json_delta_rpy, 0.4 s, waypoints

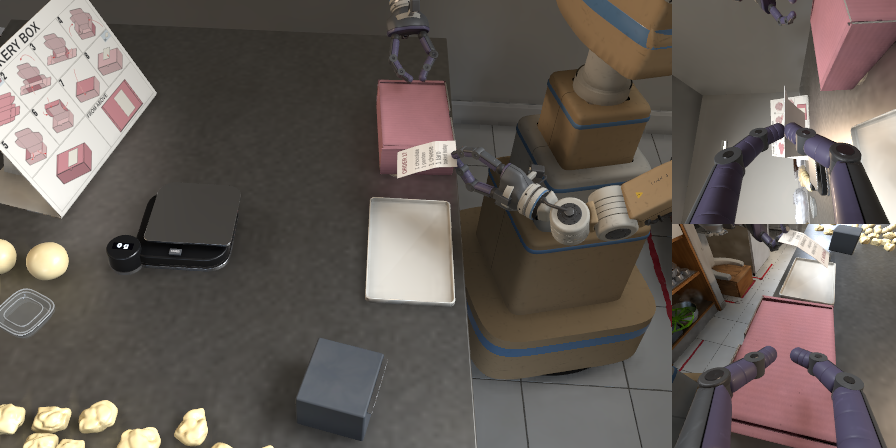R 457 16 131, 2 85 -53, 100 -2 0, 12, tips 0 -15 146, 0 14 147. L 454 311 153, 60 -80 0, 0 0 -100, 0, tips 0 8 146, 0 -6 146. Base. Camera 893 1338 1114, -14 -68 -72, -98 19 2

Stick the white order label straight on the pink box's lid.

{"right": {"position": {"x": 7.0, "y": -16.0, "z": -1.1}, "rotation": {"roll": -0.1, "pitch": 0.1, "yaw": -5.6}, "grip": 0.14, "thumb": {"thumb_x": 0.0, "thumb_y": -2.0, "thumb_z": 0.0}, "index": {"index_x": 0.0, "index_y": 3.1, "index_z": 0.0}}, "left": {"position": {"x": -9.5, "y": -88.0, "z": -4.8}, "rotation": {"roll": 1.1, "pitch": 4.0, "yaw": 1.6}, "thumb": {"thumb_x": 0.0, "thumb_y": -4.4, "thumb_z": -1.9}, "index": {"index_x": 0.0, "index_y": 3.7, "index_z": -1.4}}, "base": {"forward": 0.0, "left": -0.1, "turn_left": 0.0}}
